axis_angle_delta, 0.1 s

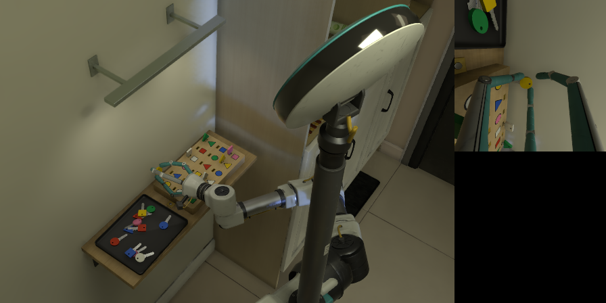R 731 -44 92, 94 24 -24, 31 -28 91, 32, tips 0 -22 199, 19 11 199, -20 12 199. Base. Camera -318 538 1514, 51 -43 -74, -62 -78 3

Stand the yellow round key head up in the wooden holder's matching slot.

position: 0.0 0.0 -0.6; rotation: 0.30 -0.95 -0.02 0.1; gripper: 1.6; thumb: 0.0 0.2 0.0; index: -0.1 0.0 0.0; middle: 0.3 -0.3 -0.1
base: 0.0 0.0 0.0
